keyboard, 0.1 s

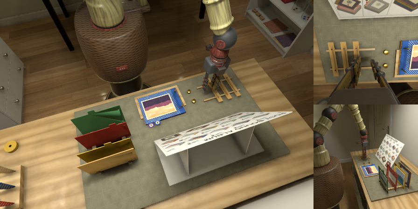R 220 758 560, 0 100 -1, -95 -1 -32, 34. Base. Camera 831, -3 85 52, 100 4 0

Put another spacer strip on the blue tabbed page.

> d7 w1
